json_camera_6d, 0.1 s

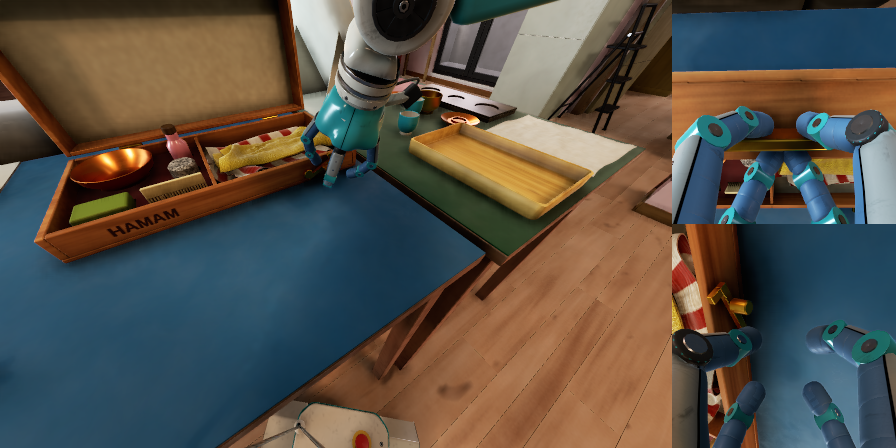R -2 -92 351, -23 38 89, -26 86 -44, 42, tips 0 -28 123, 28 0 123, 0 27 123, -28 0 123. L -302 -408 352, -11 58 81, 25 -77 59, 14, tips 0 20 122, 18 0 123, 0 -7 123, -7 0 123. Base. Head 8 45. Camera 253, 0 -71 -71
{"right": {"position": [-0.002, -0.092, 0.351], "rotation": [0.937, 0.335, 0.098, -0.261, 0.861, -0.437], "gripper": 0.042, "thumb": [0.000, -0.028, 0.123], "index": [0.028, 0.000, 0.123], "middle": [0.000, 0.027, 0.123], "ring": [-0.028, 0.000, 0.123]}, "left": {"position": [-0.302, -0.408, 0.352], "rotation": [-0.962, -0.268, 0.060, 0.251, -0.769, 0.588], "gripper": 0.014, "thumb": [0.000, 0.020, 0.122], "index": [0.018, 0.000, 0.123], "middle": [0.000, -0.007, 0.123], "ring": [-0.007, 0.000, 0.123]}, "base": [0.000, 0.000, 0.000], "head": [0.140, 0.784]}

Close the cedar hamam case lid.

{"right": {"position": [-0.002, -0.092, 0.350], "rotation": [0.937, 0.335, 0.098, -0.262, 0.861, -0.436], "gripper": 0.041, "thumb": [0.000, -0.027, 0.123], "index": [0.028, 0.000, 0.123], "middle": [0.000, 0.027, 0.123], "ring": [-0.027, 0.000, 0.124]}, "left": {"position": [-0.289, -0.395, 0.337], "rotation": [-0.958, -0.284, 0.033, 0.254, -0.792, 0.555], "gripper": 0.000, "thumb": [0.000, 0.006, 0.115], "index": [-0.007, 0.000, 0.109], "middle": [0.000, 0.014, 0.107], "ring": [0.017, 0.000, 0.106]}, "base": [0.000, 0.000, 0.000], "head": [0.140, 0.784]}
